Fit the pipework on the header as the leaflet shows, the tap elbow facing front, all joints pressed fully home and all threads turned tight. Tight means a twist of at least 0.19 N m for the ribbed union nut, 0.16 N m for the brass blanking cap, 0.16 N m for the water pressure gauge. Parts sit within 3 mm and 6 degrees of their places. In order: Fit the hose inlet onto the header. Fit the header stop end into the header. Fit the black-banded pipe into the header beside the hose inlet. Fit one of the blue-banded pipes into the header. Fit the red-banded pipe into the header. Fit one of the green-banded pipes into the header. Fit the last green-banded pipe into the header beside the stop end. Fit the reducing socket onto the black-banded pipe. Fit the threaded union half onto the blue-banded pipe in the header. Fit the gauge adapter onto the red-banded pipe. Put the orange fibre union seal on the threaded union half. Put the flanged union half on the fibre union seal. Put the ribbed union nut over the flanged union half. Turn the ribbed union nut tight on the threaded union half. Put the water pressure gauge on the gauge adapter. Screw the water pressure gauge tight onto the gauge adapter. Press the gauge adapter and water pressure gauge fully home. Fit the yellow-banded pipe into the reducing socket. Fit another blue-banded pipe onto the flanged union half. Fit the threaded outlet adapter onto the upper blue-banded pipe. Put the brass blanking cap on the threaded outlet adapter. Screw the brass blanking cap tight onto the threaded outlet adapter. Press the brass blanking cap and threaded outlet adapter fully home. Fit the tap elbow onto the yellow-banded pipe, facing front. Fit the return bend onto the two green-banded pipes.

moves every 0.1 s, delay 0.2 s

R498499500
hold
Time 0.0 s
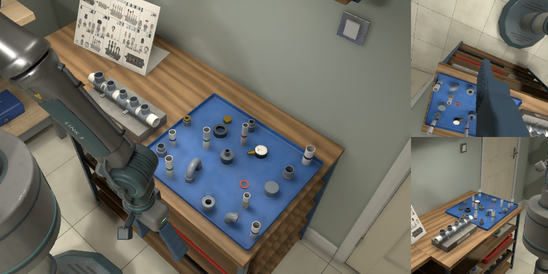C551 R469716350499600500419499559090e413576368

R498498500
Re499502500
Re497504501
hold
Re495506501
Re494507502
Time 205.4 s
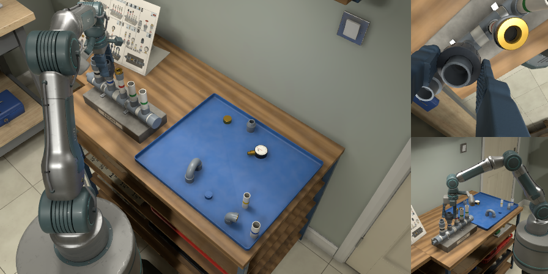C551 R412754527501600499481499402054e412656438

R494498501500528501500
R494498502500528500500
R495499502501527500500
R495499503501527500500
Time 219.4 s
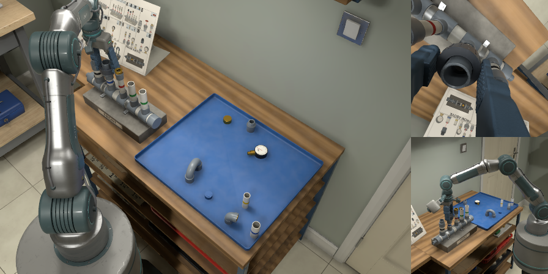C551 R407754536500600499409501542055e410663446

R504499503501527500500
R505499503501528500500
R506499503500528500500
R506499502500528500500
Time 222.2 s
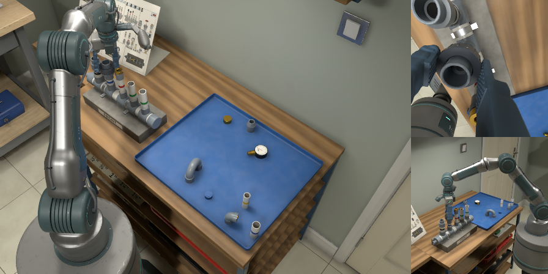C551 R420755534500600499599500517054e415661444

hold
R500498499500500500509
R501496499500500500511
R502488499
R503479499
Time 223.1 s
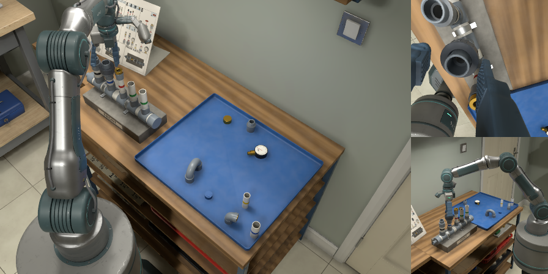C551 R421746534500600499598500517065e416660442

R497499506500473500500
R496499507501463500500
R493498509501452500500
R490498509501445500500
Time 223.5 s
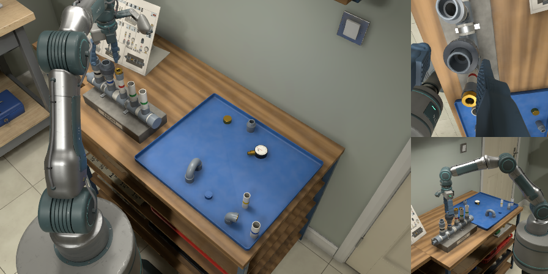C551 R420745537500600499587501550065e415661444

R487499508500441500500
R486499505501440500500
R485499501501440500500
R485498498501441500500
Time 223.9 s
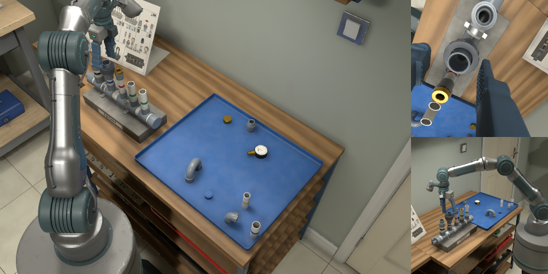C551 R415745541500600499525501597065e413664448

R485498495501441500500
R485498493500441501500
R487498489500440501500
R490498487500440501500
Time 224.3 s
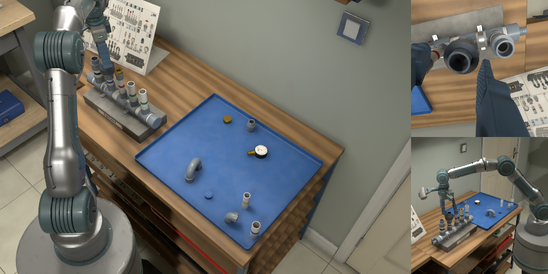C551 R409745540501600499446501584065e411663446

R493498485500440500500
R495499484500441500500
R498499483500441500500
R501498482500441501500
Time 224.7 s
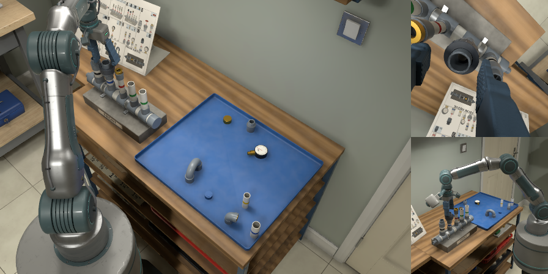C551 R406745535501600499403501526065e410660443

R505498484500440501500
R508498485500440500500
R511499487500440500500
R512498489500441499500
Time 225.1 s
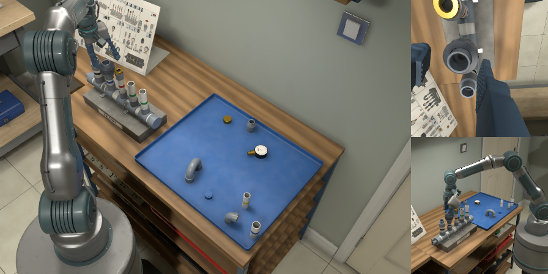C551 R407745529500600500422500437065e410655437

R515498492499441499500
R516498495499440499500
R516499498500440500500
R515499501500440500500
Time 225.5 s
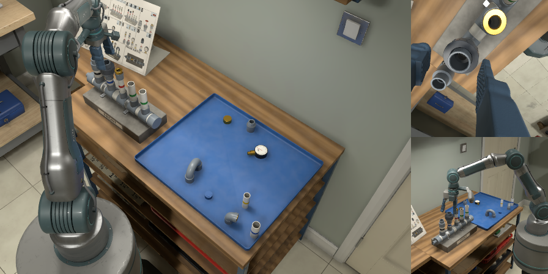C551 R413745526500600500494500400065e412654434

R514499504500441499500
R513499507500442499500
R510499508500448499500
R508498508501456500500
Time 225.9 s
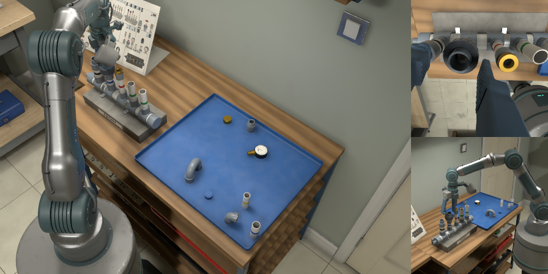C551 R418745527500600499562499421065e414655436

R505499507501466500500
R503499505501476500500
R501506502500487499500
R500513499
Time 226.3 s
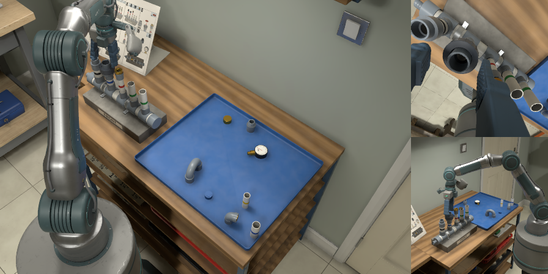C551 R421745531499600499596500471065e416657439

R500518498
R500516499501501500497
R499512499
R498507499
